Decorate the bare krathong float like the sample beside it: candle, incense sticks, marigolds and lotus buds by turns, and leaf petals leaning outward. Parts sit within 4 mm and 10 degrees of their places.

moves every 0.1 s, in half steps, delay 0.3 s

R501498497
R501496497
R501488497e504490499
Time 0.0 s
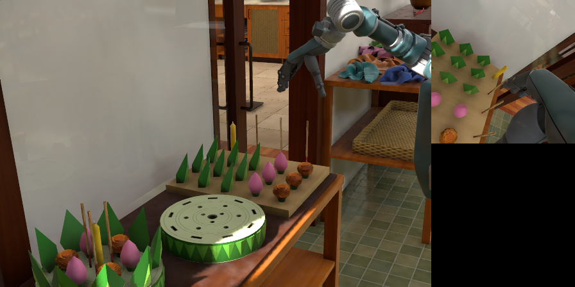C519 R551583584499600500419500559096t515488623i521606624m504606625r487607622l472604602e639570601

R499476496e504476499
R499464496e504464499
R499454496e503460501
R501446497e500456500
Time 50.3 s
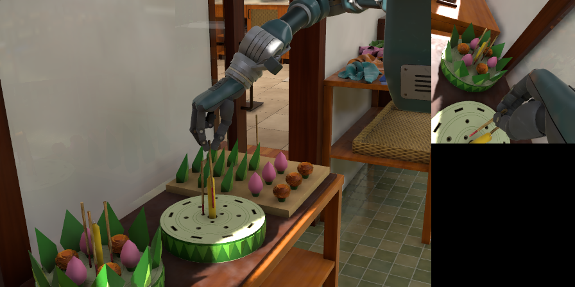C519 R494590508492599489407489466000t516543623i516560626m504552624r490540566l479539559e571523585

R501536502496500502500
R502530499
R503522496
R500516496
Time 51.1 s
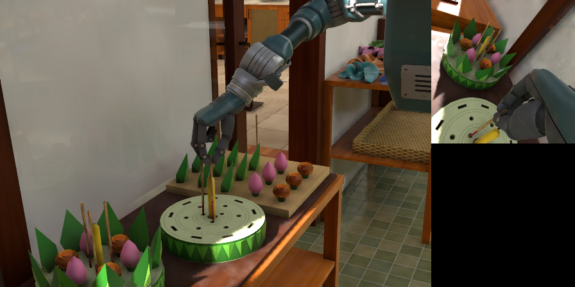C519 R494599508491599487407487466000t516543623i516560626m504552624r490540566l479539559e572530585

hold
hold
R501508497
R501516497
R501520497
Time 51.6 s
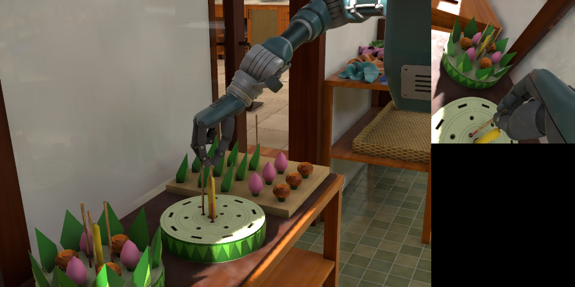C519 R494599508491599487407487466000t516543623i516560626m504552624r490540566l479539559e572531585

R501518497
hold
R503504496
hold
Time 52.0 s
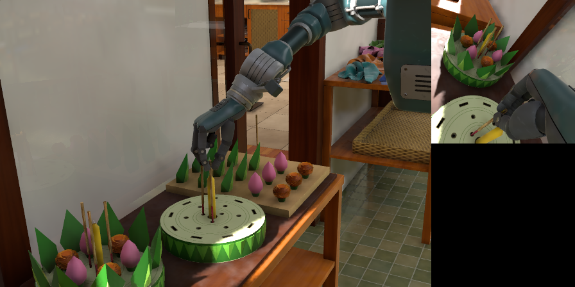C519 R494603508491599487407487466000t516543623i516560626m504552624r490540566l479539559e572533585

hold
hold
Rt500497500i500501500
Rt501498500i500501500m500501500
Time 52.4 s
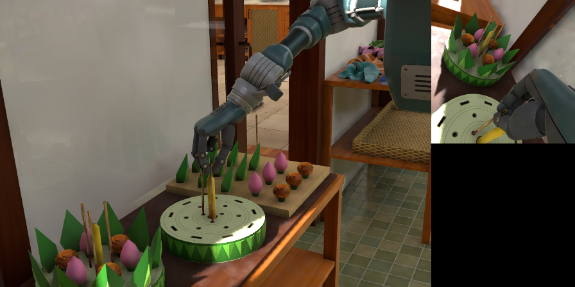C519 R494603508491599487407487466000t516543623i516560626m504552624r490540566l479539559e572534585

Rt502498500i500499500
Rt500497500i500499500
Rt499496501m500500499
Rt498495501m500499499
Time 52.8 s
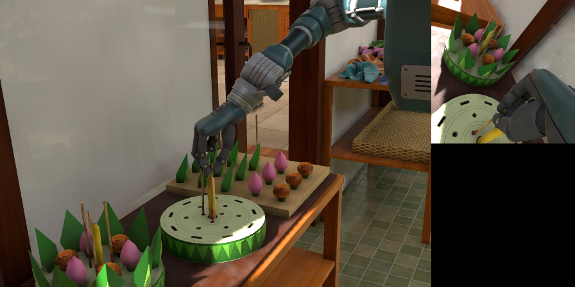C519 R494603508491599487407487466000t517541623i516560626m504553624r490540566l479539559e572534585

Rt499495501
Rt499496500
Rt499496500
Rt499495500i500501500
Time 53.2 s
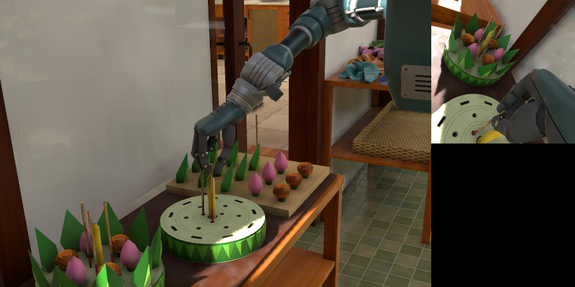C519 R494603508491599487407487466005t516536624i516559626m504552623r490540566l479539559e572534585

hold
hold
hold
hold
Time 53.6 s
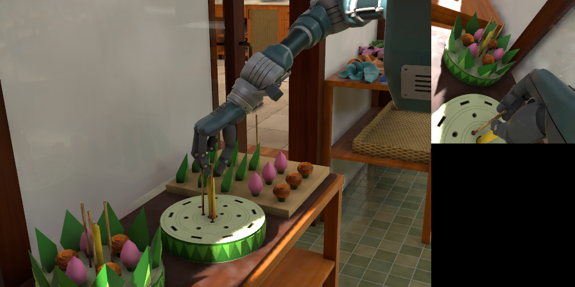C519 R494603508491599487407487466010t515531624i516560626m504552623r490540566l479539559e572534585

hold
hold
hold
hold
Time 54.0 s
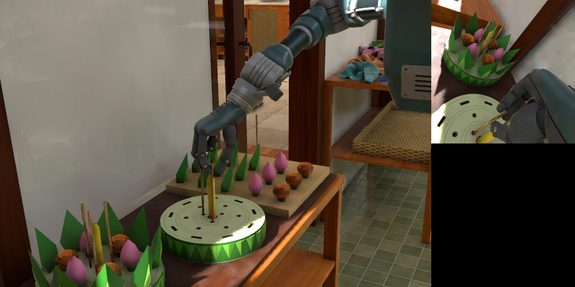C519 R494603508491599487407487466011t515530624i516560626m504552623r490540566l479539559e572534585

hold
hold
hold
hold
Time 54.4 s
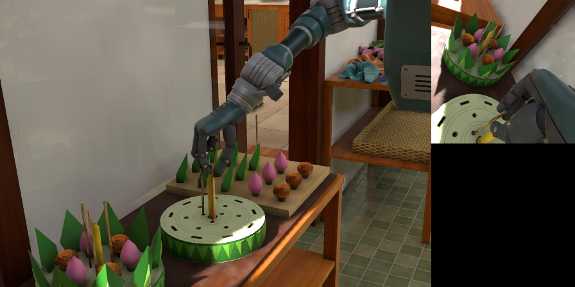C519 R494603508491599487407487466011t515530624i516560626m504552623r490540566l479539559e572534585

hold
hold
hold
R500470496
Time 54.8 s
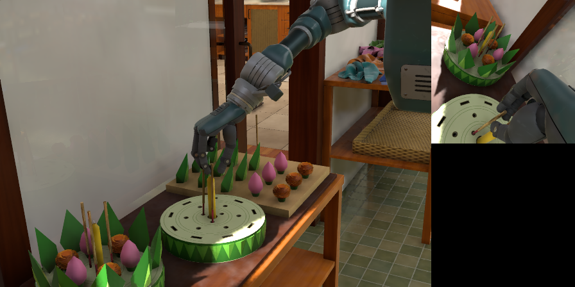C519 R494603508491599487407487466011t515530624i516560626m504552623r490540566l479539559e572534585

R501442502
R510430524500510500500
R521438552500520500500
R534462582500530500500
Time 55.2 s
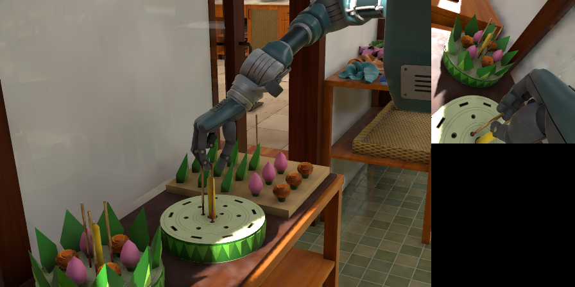C519 R494597508491599487407487466011t515530624i516560626m504552623r490540566l479539559e572530585

R542490602502536499500e595492529
R543506610502540499500e598500523
R542506611502540499500e597500516
R543506610502540499500
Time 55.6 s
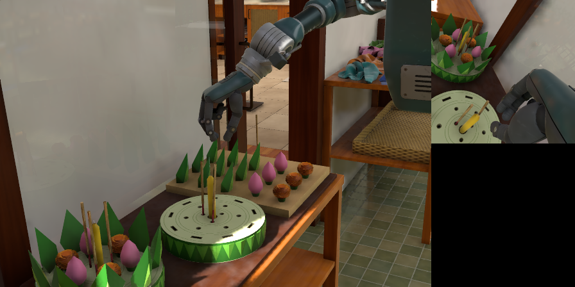C519 R501589525489599489402487485011t515530624i516560626m504552623r490540566l479539559e588525591

R543504610502540499500
R543504610501542497500
R542504611502542499500
R542506611502540499500
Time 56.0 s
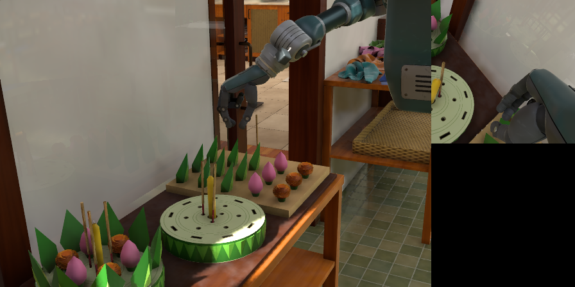C519 R510591552486599494402487518011t515530624i516560626m504552623r490540566l479539559e608526593

R543506610502540499500
R543502610502540499500
R542502611502540499500
R542504611502540499500
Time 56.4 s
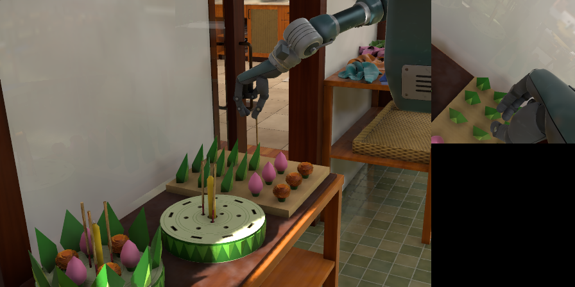C519 R518592574486599498411488543011t515530624i516560626m504552623r490540566l479539559e624526592

R542506611502542499500
R542504611502542499500
R543506608499540498500
R539516597499536498500e504496500
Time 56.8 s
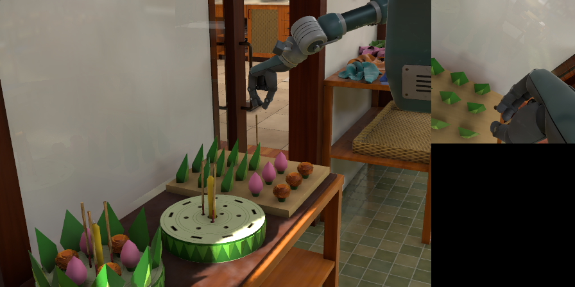C519 R527593598486599502427488568011t515530624i516560626m504552623r490540566l479539559e632526590

R532528582502530499500e495498503
R519536547503518501500e488502504
R506538513
R500524496502500499500
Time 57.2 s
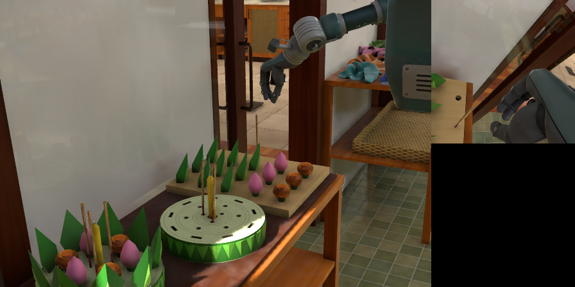C519 R535596620488599505447489584011t515530624i516560626m504552623r490540566l479539559e634526589

hold
hold
R503498496
hold
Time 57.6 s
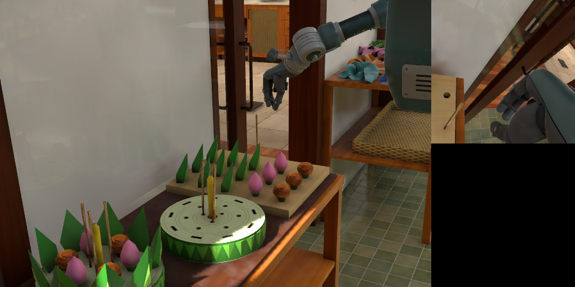C519 R535602622488599506450489586011t515530624i516560626m504552623r490540566l479539559e632527590

hold
Rt500505500i499498500m502487474
Rm502491451
Rt500505500i500498500m502496457
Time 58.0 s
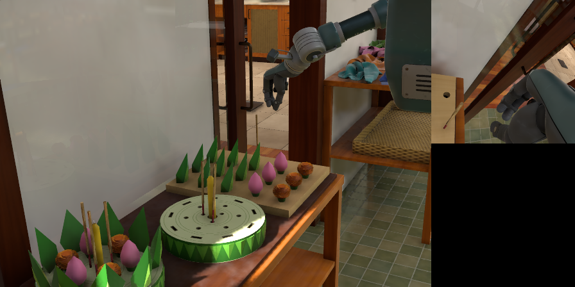C519 R536602622488599506450489586010t515530624i516560626m504552623r490540566l479539559e632527590

Rt501504499i501495498r500500499
Rt500501500i500499500r499500500
Ri500501500r499500500
Rt499494501m499495501r500500501
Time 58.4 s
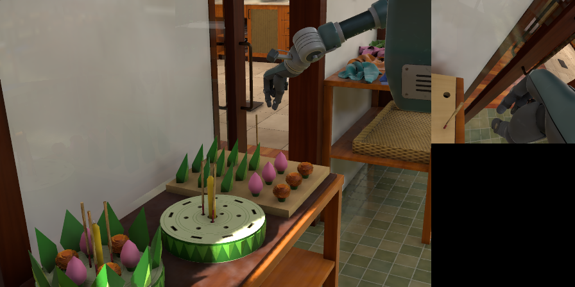C519 R536602622488599506450489586000t515536624i516555625m506543575r490540566l479539559e632527590

Rm499500506r501500500
Rm500502507
Rt500498500m500502508
Rm500500506
Rm500499505
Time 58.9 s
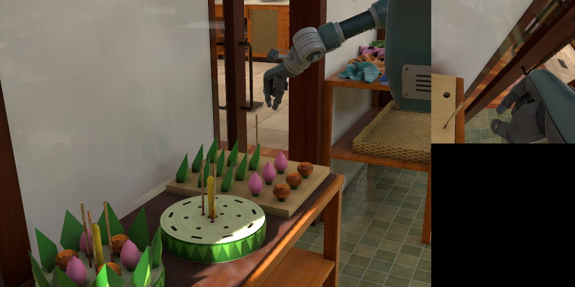C519 R536602622488599506450489586003t514531625i516557625m506542578r490540566l479539559e632527590

Rm500499505
Rm500499505
Rm500499505
Rm500500505
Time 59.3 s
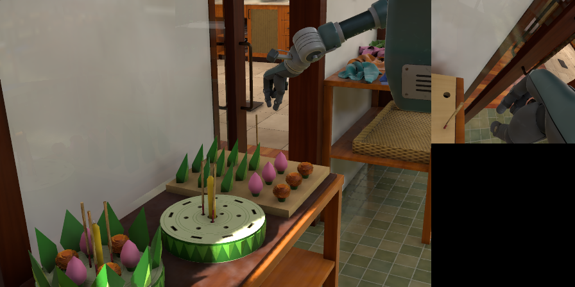C519 R536602622488599506450489586005t514530625i516558625m506542586r491540566l479539559e632527590

Rm500500505
Rm500500505
Rm500500505
Rm500500505
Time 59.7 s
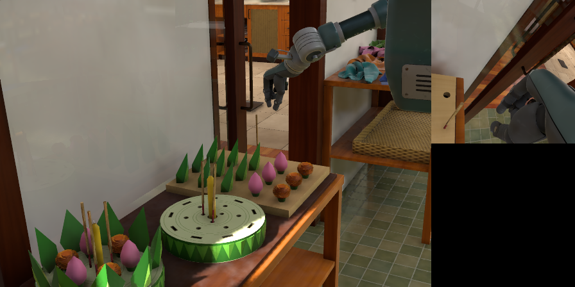C519 R536602622488599506450489586004t514530625i516558625m506541594r491540566l479539559e632527590

Rm499500505
Rm499501505
Rm500501505
Rm500501505
Rm500501505
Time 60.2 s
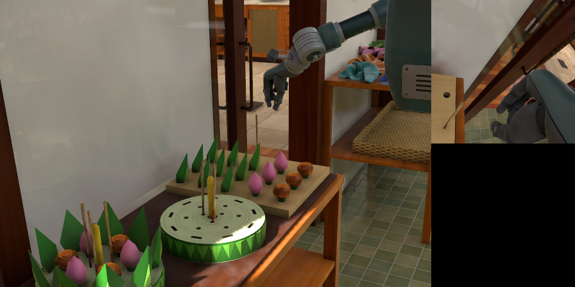C519 R536602622488599506450489586004t514530625i516558625m505542602r491540566l479539559e632527590

Rm500502505
Rm500502505
Rm500502505
Rm500502505
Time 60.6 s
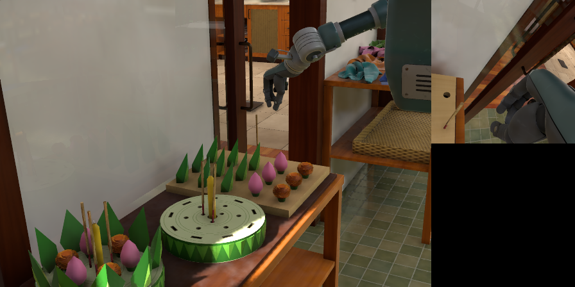C519 R536602622488599506450489586005t514530625i517557625m505543609r491540566l479539559e632527590

Rm500503505
Rm500503505
Rm499504505
Rm499504504
Rm499504504
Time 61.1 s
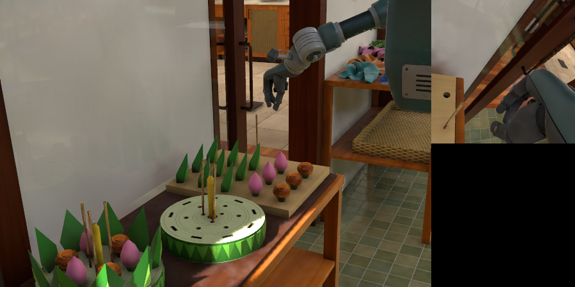C519 R536602622488599506450489586007t514530625i516558626m505546617r491540566l479539559e632527590

Rm500503504
Rm500503504
hold
R498500496
R487512491
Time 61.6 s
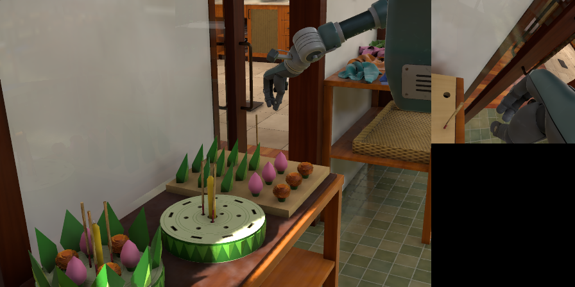C519 R536602622488599506450489586010t514530625i516558625m504552624r491540566l479539559e632527590

R473526482
R463532476
R460528473
R463516474
R468506476
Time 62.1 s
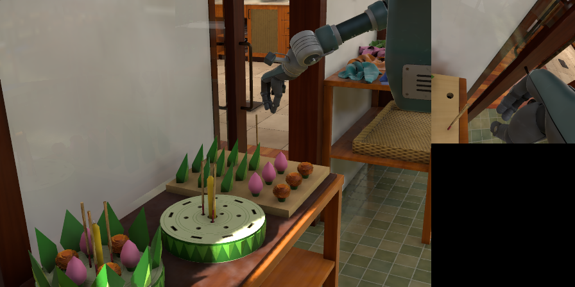C519 R531607620488599506450489586010t514530625i516558625m504552624r491540566l479539559e626528591

R480500477
R492500479
hold
hold
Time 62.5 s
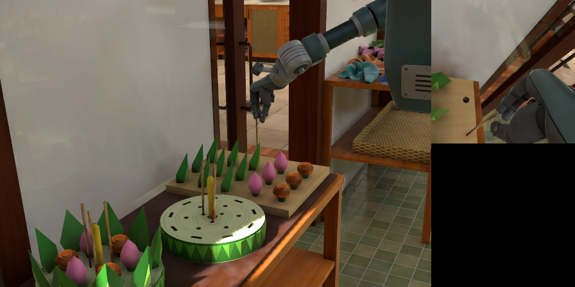C519 R524609615488599506450489586010t515530625i516558625m504552624r491540566l479539559e619530592

R501498497
hold
hold
hold
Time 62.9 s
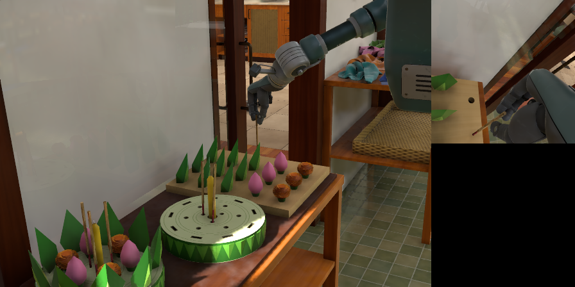C519 R524609614488599506450489586010t514530625i516558625m504552624r491540566l479539559e619530592

hold
R500498496
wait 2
R501498497
hold
Rt500504500
hold
Rt500505499
Rt501506499
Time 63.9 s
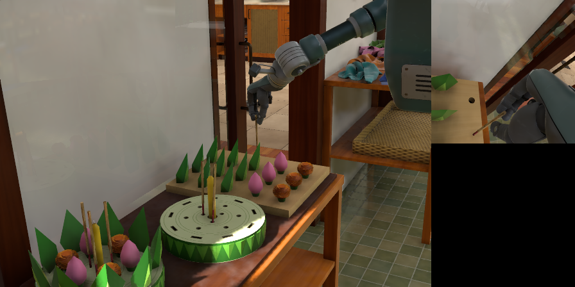C519 R523609613488599506450489586010t514530625i516558625m504552624r491540566l479539559e619530592

Rt501505499
Rt501504499
Rt501505499
hold
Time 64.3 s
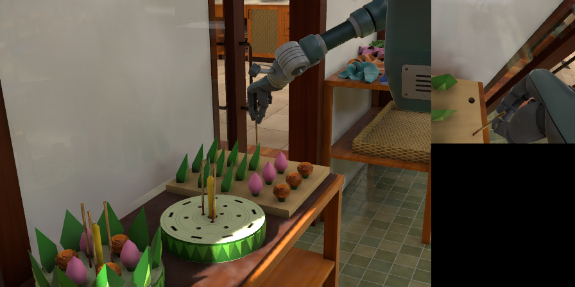C519 R523609613488599506450489586002t515538624i516558625m504552624r491540566l479539559e619530592

hold
Rt500504499
hold
hold
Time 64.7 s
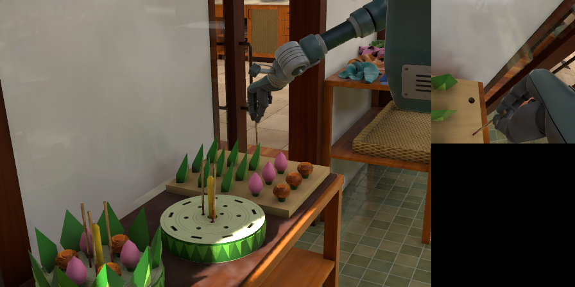C519 R523609613488599506450489586000t516541623i516558626m504552624r491540566l479539559e619530592

R503498496t500502500
R505498497m501499499
R505498497
R505498497
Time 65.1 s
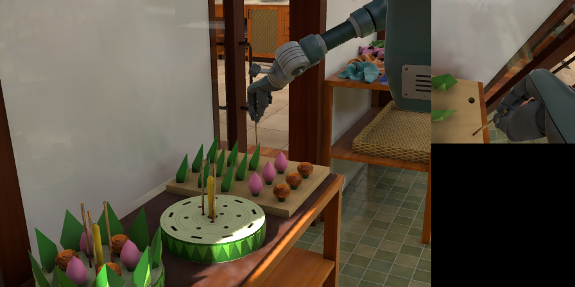C519 R523609613488599506450489586000t516542623i516559626m504553624r491540566l479539559e619530592

R503496496
R503492496
R500472496
R501448497
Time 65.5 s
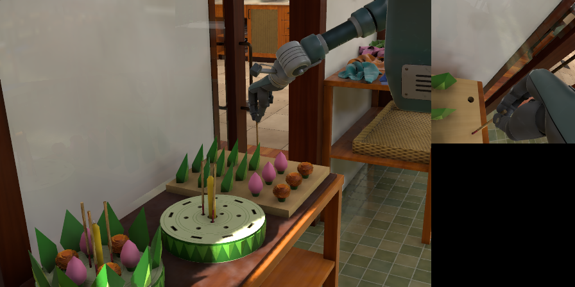C519 R525609614488599506450489586000t516542623i516559626m505553624r491540566l479539559e620530592

R501418497
R500400491
R489398461500498500500
R480412427500496500500
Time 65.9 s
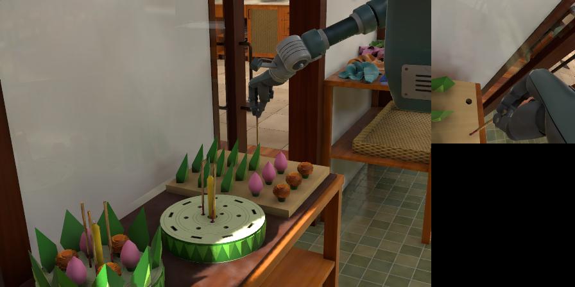C519 R525602614488599506450488586000t516542623i516559626m505553624r491540566l479539559e623527592

R471442396500494500500
R466468378499494498500
R464486373499494498500
R465494370500494500500
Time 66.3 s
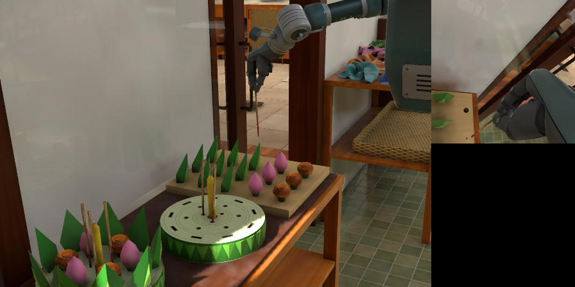C519 R521581600488599506448488584000t516542623i516559626m505553624r491540566l479539559e622524592

R465496370500494500500
R467496369500494500500
R465496370500492500500
R465496370500492500500
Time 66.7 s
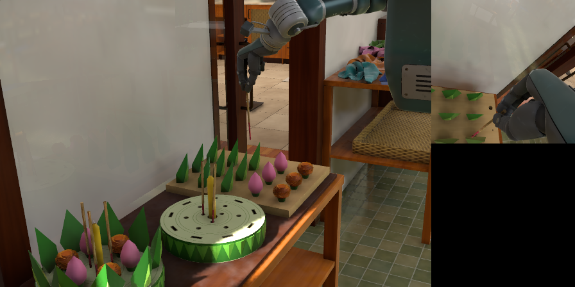C519 R515579577488599506444488582000t516542623i516559626m505553624r491540566l479539559e605525593

R466496372499494498500
R467496371499494498500
R467496371500494500500
R467500374500492500500
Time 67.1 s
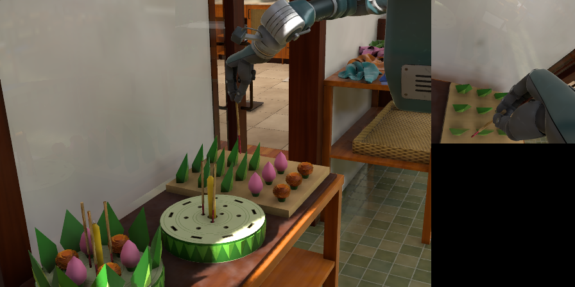C519 R506578547487599505440488579000t516542623i516559626m505553624r491540566l479539559e580526589

R473524391
R481548416500496500500
R490556453
R496550484
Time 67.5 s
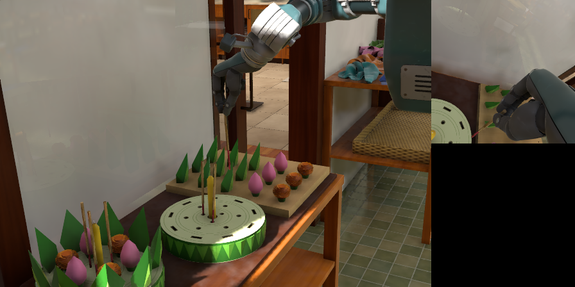C519 R499580521488599505436489576000t516542623i516559626m505553624r491540566l479539559e556529575

R502530499
R502510499
hold
hold
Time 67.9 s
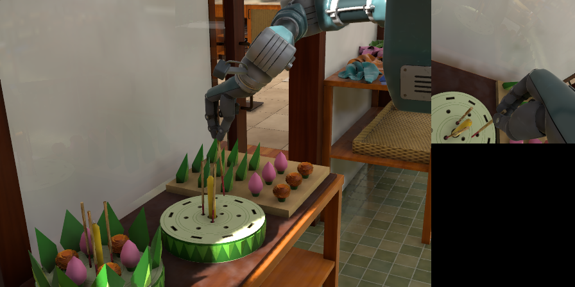C519 R498589515488599504436489576000t516542623i516559626m505553624r491540566l479539559e551535571

hold
R502512499496500506500e506492508
R504526500492500511500e513492513
R504532500e507490510
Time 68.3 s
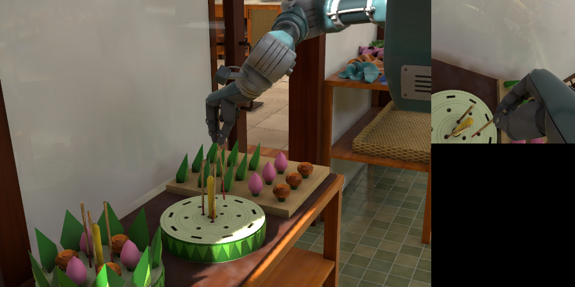C519 R498590515487599504436489576000t516542623i516559626m505553624r491540566l479539559e551535571

R502530499e498492501
R500524496500500500500e497498499
R500518496e496496497
Re497494499
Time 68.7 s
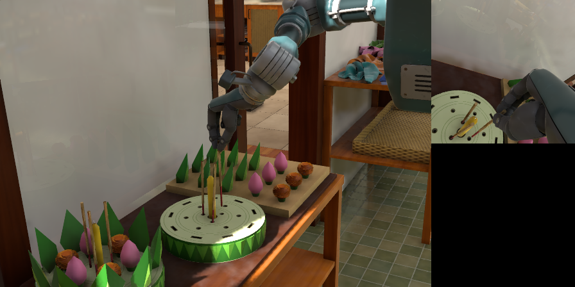C519 R498595516483598501436488576000t516542623i516559626m505553624r491540566l479539559e552533572

hold
R501498497
hold
R501502497
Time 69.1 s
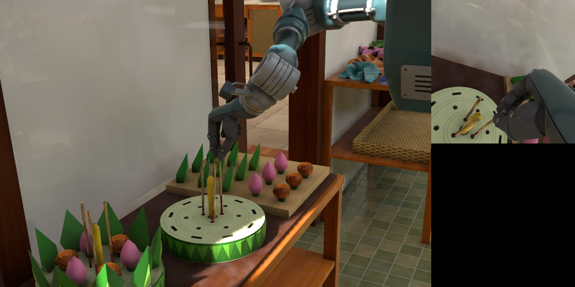C519 R498598516483598500436489576000t516542623i516559626m505553624r491540566l479539559e551533571

R501508497
R501516497
R501520497
R501518497
R501510497
